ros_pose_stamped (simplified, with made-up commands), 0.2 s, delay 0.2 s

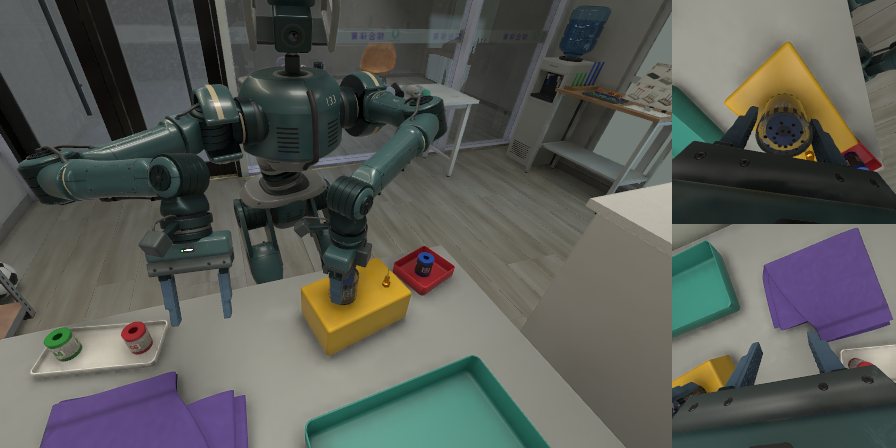R 478 -364 208, 42 -13 -90, -30 -95 0, 64. L 473 -100 130, 0 1 -100, -60 80 1, 70. Base. Camera 838 -356 615, -68 43 -60, 51 86 4
right_pose: {position: {x: 0.4778, y: -0.3644, z: 0.2076}, orientation: {x: 0.963, y: -0.150, z: 0.222, w: 0.033}}
right_gripper: {position: 0.0637}
left_pose: {position: {x: 0.4734, y: -0.1002, z: 0.1299}, orientation: {x: -0.317, y: 0.948, z: 0.003, w: 0.000}}
left_gripper: {position: 0.0700}
base: {forward: 0.0000, left: 0.0000, turn_left: 0.000}

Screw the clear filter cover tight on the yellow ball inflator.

right_pose: {position: {x: 0.4779, y: -0.3645, z: 0.2076}, orientation: {x: 0.963, y: -0.150, z: 0.222, w: 0.033}}
left_pose: {position: {x: 0.4734, y: -0.1002, z: 0.1297}, orientation: {x: -0.318, y: 0.948, z: 0.003, w: 0.000}}
left_gripper: {position: 0.0470}
